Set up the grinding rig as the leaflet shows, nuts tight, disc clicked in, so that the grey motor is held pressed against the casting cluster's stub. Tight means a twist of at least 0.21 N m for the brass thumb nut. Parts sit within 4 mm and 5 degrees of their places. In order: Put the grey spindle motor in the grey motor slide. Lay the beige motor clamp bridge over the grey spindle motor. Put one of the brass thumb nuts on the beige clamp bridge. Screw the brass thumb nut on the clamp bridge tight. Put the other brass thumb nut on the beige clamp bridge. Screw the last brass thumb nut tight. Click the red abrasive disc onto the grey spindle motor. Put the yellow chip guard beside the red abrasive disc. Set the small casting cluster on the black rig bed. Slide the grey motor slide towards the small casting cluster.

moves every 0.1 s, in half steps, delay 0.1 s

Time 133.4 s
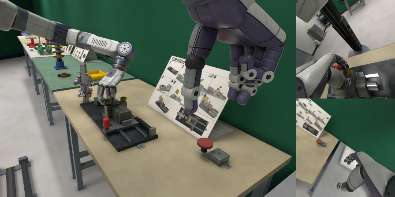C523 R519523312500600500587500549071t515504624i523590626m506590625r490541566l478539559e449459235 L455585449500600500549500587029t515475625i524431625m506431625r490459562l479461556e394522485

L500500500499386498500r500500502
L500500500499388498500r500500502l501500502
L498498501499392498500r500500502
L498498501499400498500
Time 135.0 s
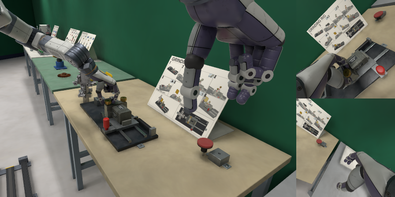C523 R519523312500600500587500549071t515504624i523590626m506590625r490541566l478539559e449459235 L455585449500600499414500448029t515475625i524431625m506431625r490460566l479461560e365530485

L499502498503454503500
L499502498501506502500t501492498i499501499m500502499
L500502500501552502500t502483495i499505498m499506497r500500497l500500498
L500502500501586502500t502479493i499508497m499509496
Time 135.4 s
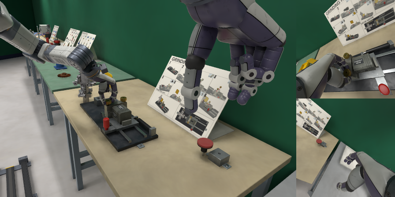C523 R520523312500600500587500549071t515504624i523590626m506590625r490541566l478539559e449459235 L455585449501600499436500423023t515472625i524435625m506434625r490460566l479461560e371539480

L500500500500606500500t501479492i499509497r500500497l501500497
L500500500497610500500t501477492i498510497m500510496r500500497
L500500500497604500500t501477491m500511495l501499497e474412525
L501500502499588498500t501475491i498513497m500513495r500500497e496428520
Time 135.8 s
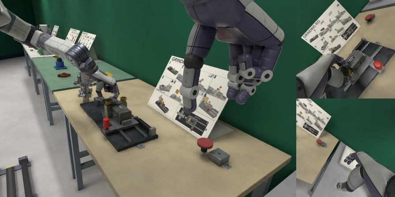C523 R519523313500600500587500549071t515504624i523590626m506590625r490541566l478539559e449459235 L455585449499600500402499480019t516470624i524435624m505435625r490460562l479461557e361522487

L501498502499576498500i499512497l500500498
L501498502499568498500t501476491m500512496r500499497l500500498
L501500502499568498500t500478492i499510497m501511496l500500498e517488504
L501500502499568498500t500481494i499508498m501508497r500499498l500499498
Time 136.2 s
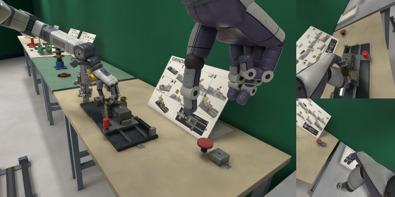C523 R519523312500600500587500549071t515504624i523590626m506590625r490541566l478539559e449459235 L455585449499600500407499537019t516470624i524436625m505435625r490459559l479460554e361512490

L503500500499568498500t499485495i499506498m501507497r499499498
L502500499500580500500t499487497i498505499m500506498l500499499
L502500499500592500500t499488497i499504499r500499499l500499499
L502500499500602500500t499488497r500499499
